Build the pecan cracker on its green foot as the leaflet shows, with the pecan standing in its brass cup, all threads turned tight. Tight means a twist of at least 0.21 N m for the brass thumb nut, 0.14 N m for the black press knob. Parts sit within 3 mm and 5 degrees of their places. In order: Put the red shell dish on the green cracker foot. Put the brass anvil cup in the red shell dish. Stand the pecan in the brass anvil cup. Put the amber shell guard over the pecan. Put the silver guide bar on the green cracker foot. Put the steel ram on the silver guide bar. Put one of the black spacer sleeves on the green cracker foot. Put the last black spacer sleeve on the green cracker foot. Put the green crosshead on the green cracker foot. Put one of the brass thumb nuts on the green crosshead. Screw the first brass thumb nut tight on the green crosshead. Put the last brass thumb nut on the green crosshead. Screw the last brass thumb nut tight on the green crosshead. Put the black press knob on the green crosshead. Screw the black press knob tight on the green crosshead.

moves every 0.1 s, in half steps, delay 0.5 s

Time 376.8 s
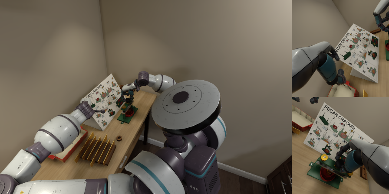C539 R474709499498600501407498536007t504539654i541576655m509556587e608692496 L410695445481594527532533411023t524472633i525411636m509446593e390651297

Rt512516495i496487496
Rt504499499i497503500
Rt502496500i499506500
Rt499496500i501505500
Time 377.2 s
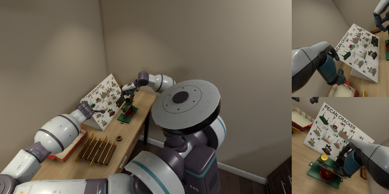C539 R474709499498600501407498536016t513533653i531583655m509556587e608692496 L410696445481594527532532411023t524472633i525411636m509446593e390651297

Rt492498500i508502500
R500502500t483503500i516497500
Rt479509500i520491500
Rt484512500i515489500
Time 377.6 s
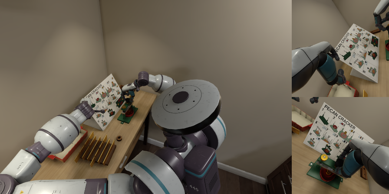C539 R474709499498600501407498536020t522530653i523586654m509556587e608692496 L410696445481594527532533411023t524472633i525411636m509446593e390651297

Rt494512500i505489499
Rt506514500i496487498
Rt512515499i491485497
Rt514510500i493490498
